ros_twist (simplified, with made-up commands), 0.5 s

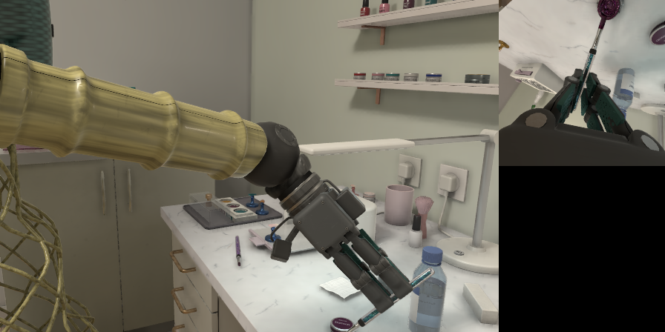R 517 -762 126, 48 -53 -70, 65 75 -12, 9. Camera 126 -1118 394, 46 86 -22, 88 -47 1

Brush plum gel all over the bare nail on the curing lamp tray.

twist: {linear: {x: -0.001, y: 0.000, z: 0.020}, angular: {x: 0.03, y: 0.02, z: 0.00}}
gripper: {position: 0.000}
